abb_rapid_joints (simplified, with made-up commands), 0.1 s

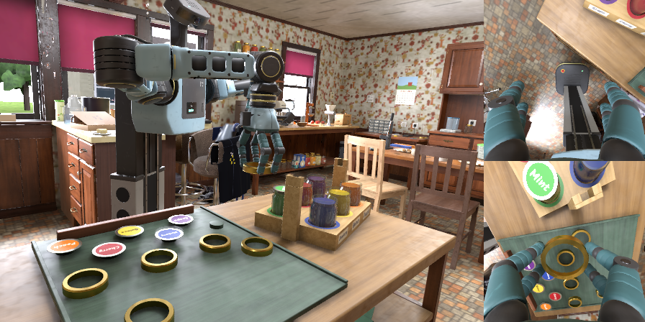R joints 112 74 -107 109 -83 92 -102, 436 -348 191, 0 -1 -100, 72 -70 0, 56, tips 18 -35 130, 19 37 131, -19 37 131, -19 -37 131. L joints 104 43 -80 129 -70 99 -1, 320 102 258, 0 0 -100, 0 -100 0, 112, tips 19 66 131, 19 -66 131, -19 -66 131, -19 66 131. Torso joints 740. Base. Camera 587 -1066 340, -25 95 -19, 96 27 5
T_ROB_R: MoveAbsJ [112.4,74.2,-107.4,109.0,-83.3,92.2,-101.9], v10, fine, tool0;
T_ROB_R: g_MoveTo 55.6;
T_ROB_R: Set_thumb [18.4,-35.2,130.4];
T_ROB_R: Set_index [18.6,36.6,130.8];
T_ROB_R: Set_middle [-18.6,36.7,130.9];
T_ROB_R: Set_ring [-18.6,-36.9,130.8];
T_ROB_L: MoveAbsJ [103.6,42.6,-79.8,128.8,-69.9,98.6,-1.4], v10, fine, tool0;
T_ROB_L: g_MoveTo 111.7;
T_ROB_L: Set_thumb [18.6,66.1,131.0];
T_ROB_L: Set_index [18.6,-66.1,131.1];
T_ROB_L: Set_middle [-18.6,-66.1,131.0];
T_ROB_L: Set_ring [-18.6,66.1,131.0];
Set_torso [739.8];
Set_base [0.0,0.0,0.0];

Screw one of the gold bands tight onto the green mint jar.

T_ROB_R: MoveAbsJ [110.2,62.3,-106.4,105.1,-80.7,89.3,-109.9], v500, fine, tool0;
T_ROB_R: g_MoveTo 41.1;
T_ROB_R: Set_thumb [18.2,-19.5,127.9];
T_ROB_R: Set_index [18.6,11.1,125.1];
T_ROB_R: Set_middle [-18.6,10.8,125.1];
T_ROB_R: Set_ring [-18.6,-10.8,125.0];
T_ROB_L: MoveAbsJ [103.6,42.6,-79.8,128.8,-69.9,98.5,-1.4], v10, fine, tool0;
